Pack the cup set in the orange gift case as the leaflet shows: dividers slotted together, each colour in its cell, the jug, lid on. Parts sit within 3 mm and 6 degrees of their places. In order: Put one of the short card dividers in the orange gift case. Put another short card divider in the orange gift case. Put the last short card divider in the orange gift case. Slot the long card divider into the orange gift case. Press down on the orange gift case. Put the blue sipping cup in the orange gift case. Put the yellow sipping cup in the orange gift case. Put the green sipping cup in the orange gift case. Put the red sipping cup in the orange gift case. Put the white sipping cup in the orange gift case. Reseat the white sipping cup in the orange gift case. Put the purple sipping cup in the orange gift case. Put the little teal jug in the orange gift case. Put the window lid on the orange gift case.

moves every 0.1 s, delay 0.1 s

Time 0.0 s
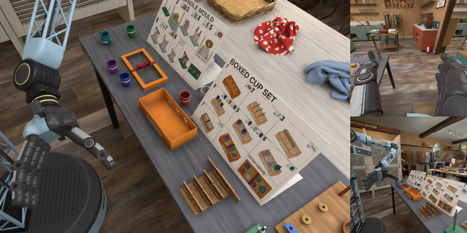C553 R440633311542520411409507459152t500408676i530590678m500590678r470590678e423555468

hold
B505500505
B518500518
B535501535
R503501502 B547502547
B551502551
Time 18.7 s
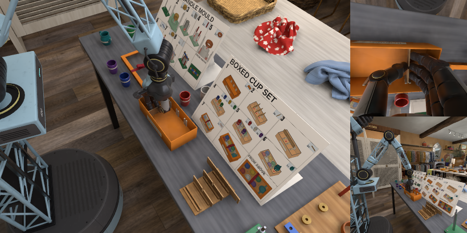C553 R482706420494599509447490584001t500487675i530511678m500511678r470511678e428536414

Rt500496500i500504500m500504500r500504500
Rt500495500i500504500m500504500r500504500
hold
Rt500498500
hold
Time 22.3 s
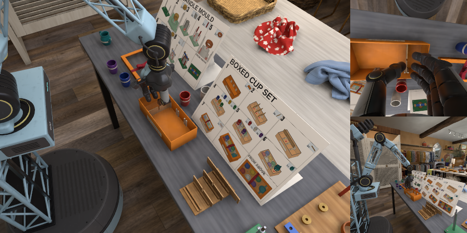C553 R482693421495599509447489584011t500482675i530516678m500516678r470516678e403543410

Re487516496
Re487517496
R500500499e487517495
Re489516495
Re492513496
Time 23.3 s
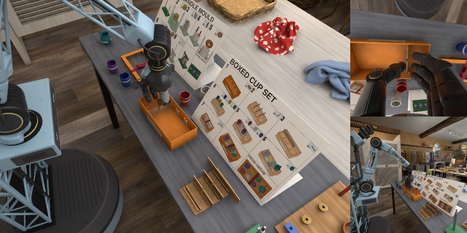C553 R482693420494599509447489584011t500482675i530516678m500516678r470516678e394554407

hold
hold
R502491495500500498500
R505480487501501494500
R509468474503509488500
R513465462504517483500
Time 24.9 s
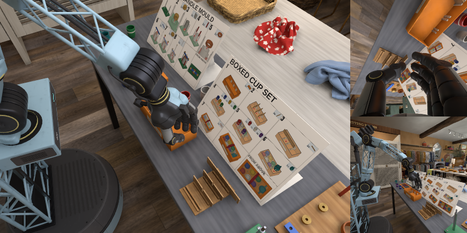C553 R506671359535594503551479583011t500482675i530516678m500516678r470516678e387551393

R526519451507529507500e557521507
R523522457506525510500
R521525464506520512500
R520527468505514513500e560530492
R517528474504508513500e553529484
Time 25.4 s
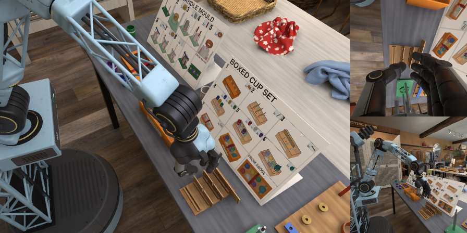C553 R517682338518598503583483554011t500482675i530516678m500516678r470516678e417563394

R512526482503504510500e539523484
R506522490502501505500e524516490
R502516496e512509496
R500509499500500500500e505504499
R500504500e502501500
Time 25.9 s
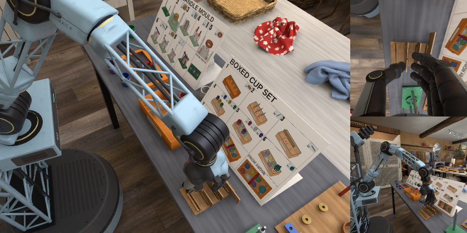C553 R520692333509599505586490550011t500482675i530516678m500516678r470516678e429571389

R500503500
hold
hold
hold
R499508501
R499517501500501500500
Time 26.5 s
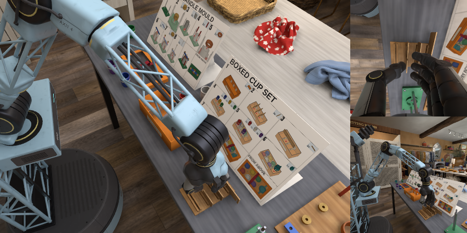C553 R521693333509599505586490550011t500482675i530516678m500516678r470516678e430571389

R499524501
R500522500
R499518500
R500513500
R500506500
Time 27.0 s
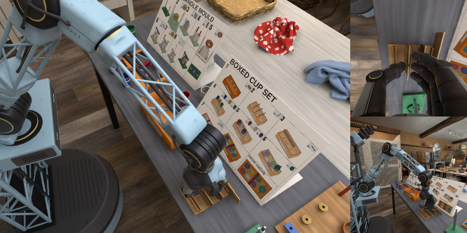C553 R520703333509599505586490550011t500482675i530516678m500516678r470516678e434574388

hold
hold
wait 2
Rt500503501i500496500m500496500r500496500
Rt500504501i500494500m500494500r500495500
Rt500505501i500494500r500494500
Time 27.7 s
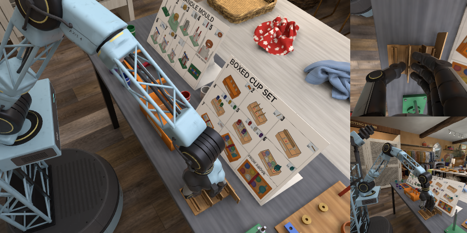C553 R520704333509599505586490550009t500483676i530514679m500514678r470515678e434574388

Rt500506500i500494500m500494500r500494500
Rt500506500i500495500m500495500r500495500
Rt500506497i500496498m500497498r500497498
Rt500517491i500491495m500492495r500492495
R500501500t500526485i500486493m500487493r500487493
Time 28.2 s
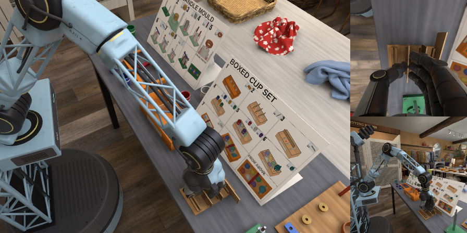C553 R520704333509599505586490550000t500487677i530509679m500509678r470509678e434574388

Rt500527484i500485493m500486493r500486493
Rt500527485m500485494r500485494
Ri500485493
hold
hold
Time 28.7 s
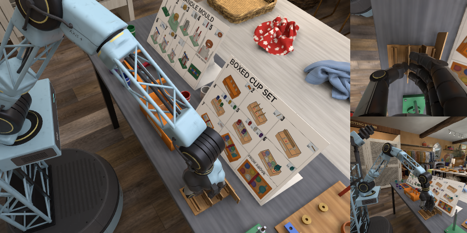C553 R520704333509599505586490550000t500489675i530509678m500509678r470509678e434574388

R500489500
R499476501500499499500
R495461509498493495500
R491454519496485491500
R488453529495480489500
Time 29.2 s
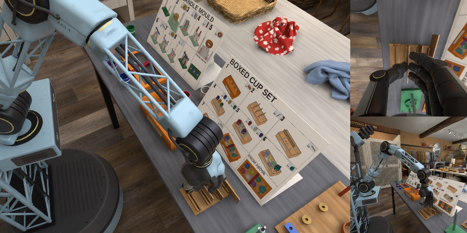C553 R519691337515599504580486558000t500489675i530508678m500508678r470509678e423567389

R486457532494478488500
R484462537494476489500
R481462543494473491500
R479465549494471495500
R478471552494469498500
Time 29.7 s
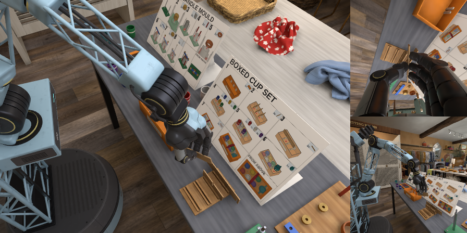C553 R511671356530595503545483587000t500489675i530508678m500508678r470509678e393553391

R477480555494467500500
R476487557494466501500
R476497558494467503500
R476506558495467506500
R478515556496469509500
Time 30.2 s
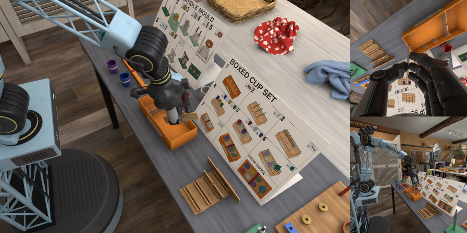C553 R499666385524597509491493599000t500489675i530508678m500508678r470509678e378549392

R480523553497470513500
R483528547497474516500
R487531538498477516500e537510519
R491528527499483513500
R494525517500488508500
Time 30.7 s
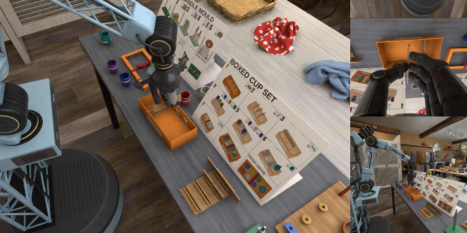C553 R490679406498600509451491587000t500489675i530508678m500508678r470509678e391553399

R498520508500494504500
R499515502
R500510500
R500507499
R500504500
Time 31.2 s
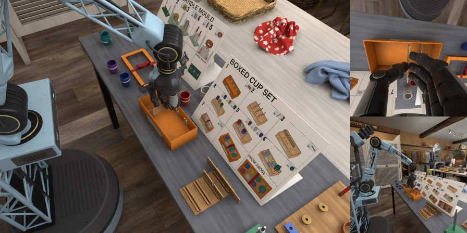C553 R490686408494599509447489584000t500489675i530508678m500508678r470509678e396555401

R500503500
hold
R500501500
hold
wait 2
R500504500499500498500
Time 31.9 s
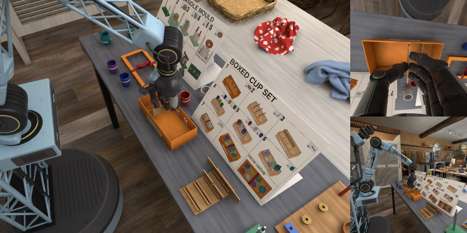C553 R490687408494599509447489584000t500489675i530508678m500508678r470509678e397555401

R499508501498500497500
R499512501498500498500
R500514500
R500517500
R500517500
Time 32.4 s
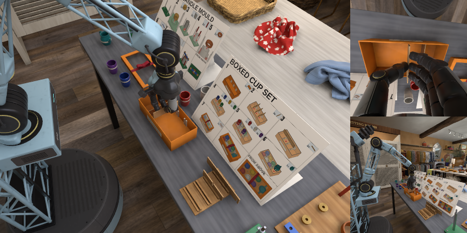C553 R490693409496600507447492584000t500489675i530508678m500508678r470509678e399555402

R500515500
R500513500
R499508500
hold
R500500500
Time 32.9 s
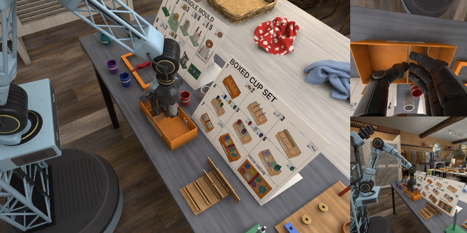C553 R490698409496600507447492584000t500489675i530509678m500508678r470509678e402557403

hold
hold
R500505500
R500511500
R500515500
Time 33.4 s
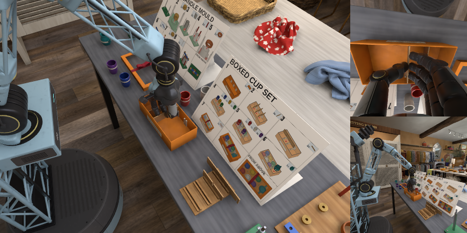C553 R490700409496600507447492584000t500489675i530508678m500508678r470509678e403557403

R500514500
R500511500
R500509500
R500505500
hold
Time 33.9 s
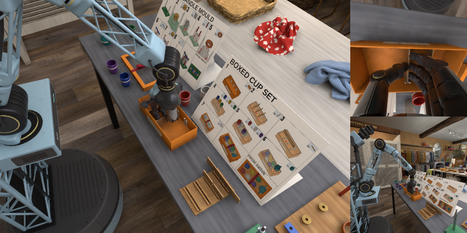C553 R490705409496600507447492584000t500489675i530508678m500508678r470509678e406559404

Rt500526486i500484493m500485493
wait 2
Rt500513494i500492497m500492497r500493497
Rt500501500i500499500m500500501r500499500
Rt500499500i500501500m500501500r500501500
hold
Rt500500499i500501499m500501499r500501499
Rt500499500i500501500r500501500
Rt500495500i500505500m500505500r500505500
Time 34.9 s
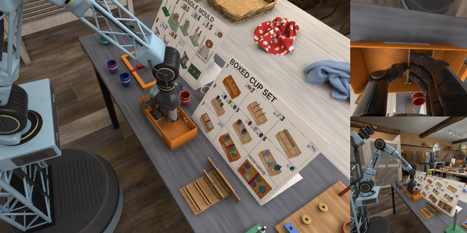C553 R490706409496600507447492584001t500486676i530511678m500511678r470511678e406559404

Rt500494500i500507500m500507500r500506500
Ri500505500m500505500r500504500
Rt500499500i500502500
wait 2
R500488500
R500475499
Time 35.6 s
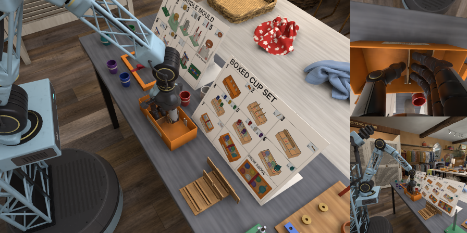C553 R490706409496600507447492584011t500482676i530516678m500516678r470516678e406558404

R502459495500503498500
R505452489501508496500
R512450477502516490500
R517454465503524486500
R522461455504529486500
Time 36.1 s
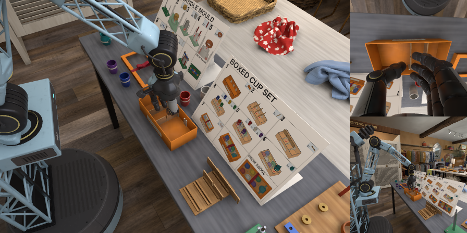C553 R493684402507599508459495591011t500482676i530516678m500516678r470516678e389552398

R525467451504530489500
R528475448505531493500
R530481447505533496500
R530490445506534498500
R531498444506534499500e531509502
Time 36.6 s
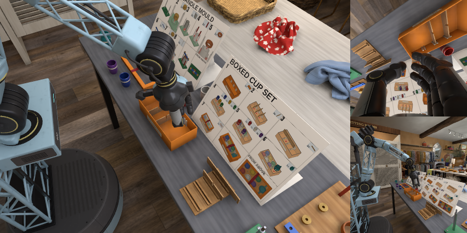C553 R506670377525597507512490599011t500482676i530516678m500516678r470516678e389552394

R532507444506534500500
R532514447506533502500
R529521452506531505500
R527526456506528508500
R524529463505525511500
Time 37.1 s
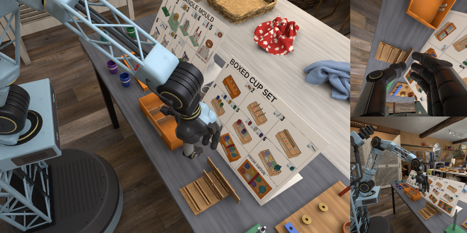C553 R521676351523597504564482575011t500482676i530516678m500516678r470516678e413561393

R521531469504522512500
R514529478503517509500
R509526487502511505500
R504518493501506502500
R502512498
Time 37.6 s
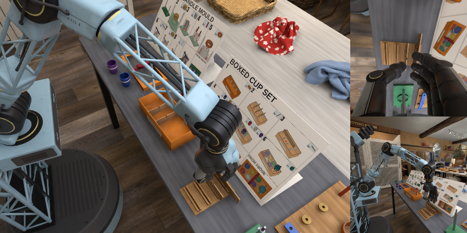C553 R529690339509599505585490551011t500482676i530516678m500516678r470516678e433574391

R500507500
hold
R500501500
hold
hold
hold
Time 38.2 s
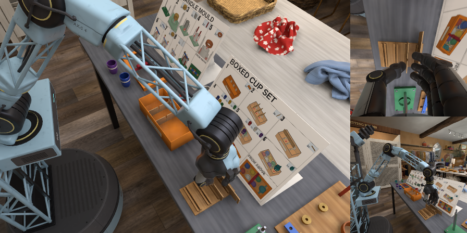C553 R529693338509599505586490550011t500482676i530516678m500516678r470516678e434575391

R499509500500501500500
R499518500
R499524500e509507501
R499522500500500499500e508507501
R499518500
R500513500
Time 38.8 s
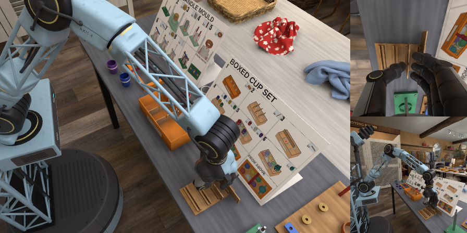C553 R529702338509599505586490550011t500482676i530516678m500516678r470516678e437578391

hold
hold
hold
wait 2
Rt500503500i500497500m500498500r500497500
Rt500504500i500495500m500496500r500496500
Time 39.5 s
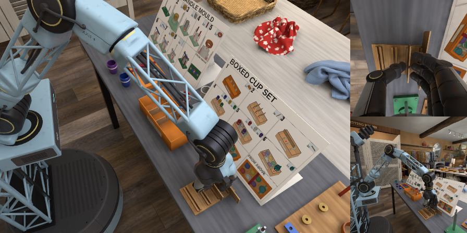C553 R529704338509599505586489550011t500482676i530516678m500516678r470515678e438578390

Rt500505500r500496500
Rt500505500i500495500m500496500r500496500
Rt500504500i500495500m500496500r500496500
Rt500499500i500495500m500496500r500496500
Rt500499500i500501500m500496500r500501500
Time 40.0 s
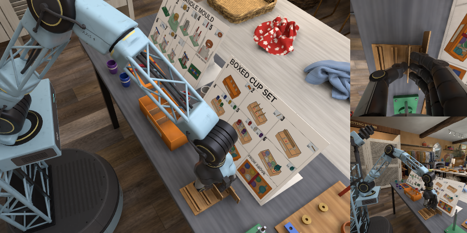C553 R529704338509599505586489550001t500487676i530510679m500511678r470510678e438578390

Rt500506498i500497499m500498499r500498499
Rt500518492i500492496m500494497r500492496
Rt500527486i500486493m500489494r500487494
Rt500528485i500484493m500486494r500485494
Rr500485493
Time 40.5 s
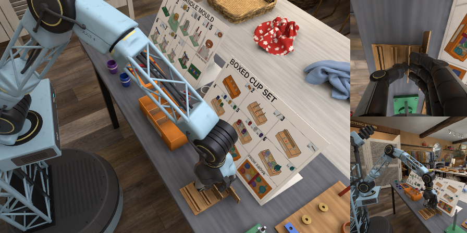C553 R529704338509599505586489550000t500489675i530509678m500509677r470509677e438578390

R500500500t500526485
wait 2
R500489500
R499475501500499500500
R497458505499490498500
R494448511498479495500
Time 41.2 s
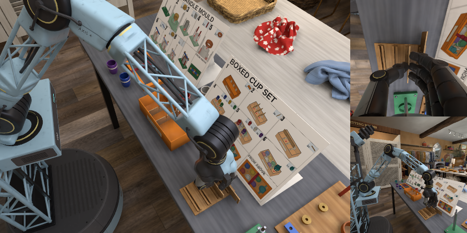C553 R528695339510599505584489554000t500489675i530509678m500509677r470509677e434574391

R489443520497471493500
R483445528497468493500
R478452538497466495500e450471506
R474461544497465497500
R471471551497465499500
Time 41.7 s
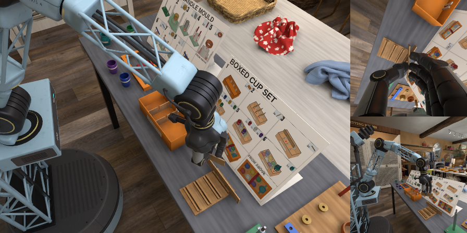C553 R520670354517598507542486590000t500489675i530509678m500509677r470509677e409559392

R470481554497465501500
R469493556497465502500
R469503557497465503500
R471514554498465505500
R475523550499466507500
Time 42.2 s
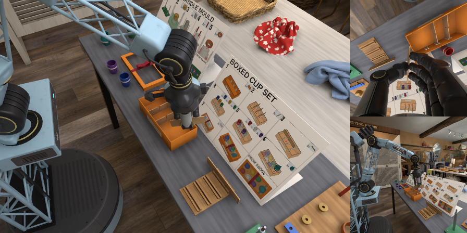C553 R505667381510599510483492598000t500489675i530509678m500509677r470509677e394553394

R481531541500470508500
R486533532500475508500
R491530520500482507500
R495526511500489504500
R498518504500495502500
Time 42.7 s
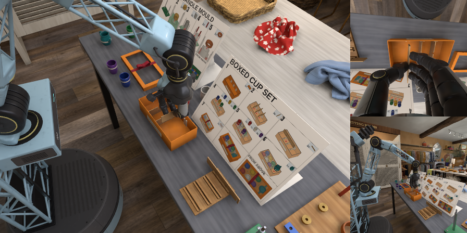C553 R498682396494599510448488584000t500489675i530509678m500509677r470509677e401556397

R499512501
R500508500
R500507500
hold
R500502500
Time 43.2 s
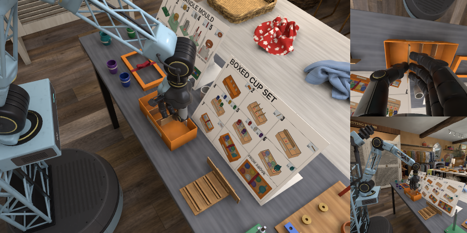C553 R498687396493599510447488584000t500489675i530509678m500509677r470509677e404557397

R500501500
hold
hold
hold
R499502501498500498500
R499506501496500497500
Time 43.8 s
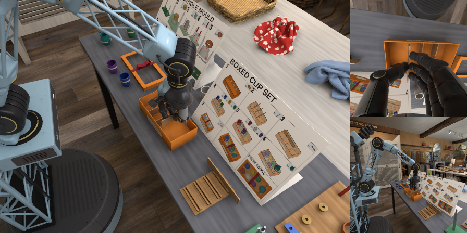C553 R498687396494599510447488584000t500489675i530509678m500509677r470509677e404557398

R498510501
R499514500
R500517500
R500517501e509504506
R500516500
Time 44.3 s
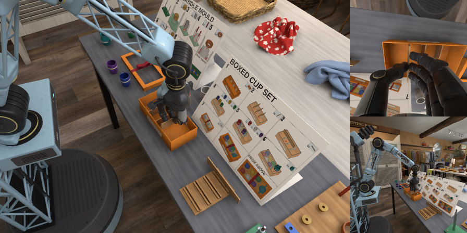C553 R497693396496600506447492584000t500489675i530509678m500509677r470509677e406558399

R500514500
R500508499
hold
hold
R500505500
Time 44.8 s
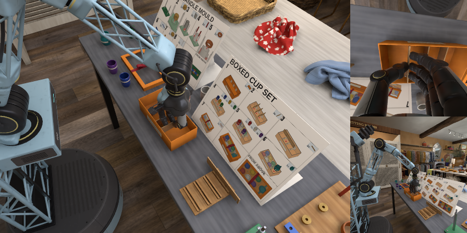C553 R497698396496600506447492584000t500489675i530509678m500509677r470509677e408559400

R500511500
R500515500
R500514500
R499512500
R499509500
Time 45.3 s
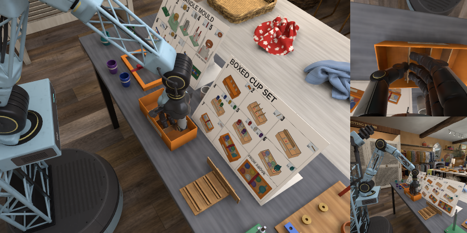C553 R498703396496600506447492584000t500489675i530509678m500509677r470509677e412561400

R500505500
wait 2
Rt500519490i500488494m500489495r500489495
Rt500507497i500496498m500496498r500496498
Rt500499500i500501500m500501500r500501500
hold
Rm500501500r500501500
Rt500499500i500501500
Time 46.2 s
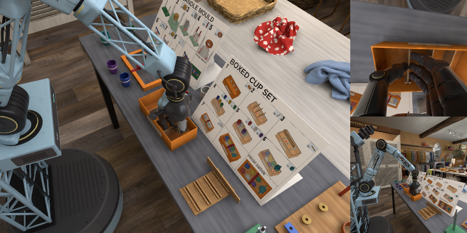C553 R497705396496600506447493584001t500487676i530511678m500511678r470511678e412561400

Rt500497500i500503500m500503500r500503500
Rt500496500i500505500m500505500r500504500
Ri500503500m500504500
Rt500497500i500503500m500502500
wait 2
Rm500501500r500501500
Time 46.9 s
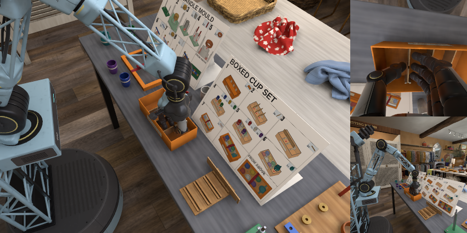C553 R497705396496600506447492584011t500482676i530516678m500516678r470516678e412561400

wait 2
R500488500
R500474500500501500500
R500460500500505499500
R500456500500512498500
R502460500501521494500
R503467500502529490500
